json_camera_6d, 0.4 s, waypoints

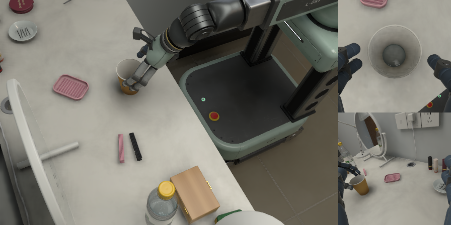R -224 -466 925, -30 84 -45, -95 -20 25, 126, tips 0 -75 146, 12 74 147, -12 74 147. L -87 -115 908, -60 31 74, 22 -82 52, 91, tips 0 54 146, 12 -53 147, -12 -53 147. Camera 1566, 9 -51 -85
{"right": {"position": [-0.224, -0.466, 0.925], "rotation": [-0.116, -0.495, -0.861, -0.948, -0.204, 0.246], "gripper": 0.126, "thumb": [0.000, -0.075, 0.146], "index": [0.012, 0.074, 0.147], "middle": [-0.012, 0.074, 0.147]}, "left": {"position": [-0.087, -0.115, 0.908], "rotation": [-0.771, -0.474, -0.424, 0.218, -0.824, 0.524], "gripper": 0.091, "thumb": [0.000, 0.054, 0.146], "index": [0.012, -0.053, 0.147], "middle": [-0.012, -0.053, 0.147]}}

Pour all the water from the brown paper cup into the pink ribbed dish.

{"right": {"position": [-0.224, -0.466, 0.925], "rotation": [-0.116, -0.495, -0.861, -0.948, -0.204, 0.245], "gripper": 0.126, "thumb": [0.000, -0.075, 0.146], "index": [0.012, 0.074, 0.147], "middle": [-0.012, 0.074, 0.147]}, "left": {"position": [-0.102, -0.099, 0.941], "rotation": [-0.771, -0.475, -0.424, 0.218, -0.823, 0.525], "gripper": 0.094, "thumb": [0.000, 0.056, 0.145], "index": [0.012, -0.055, 0.146], "middle": [-0.012, -0.055, 0.146]}}
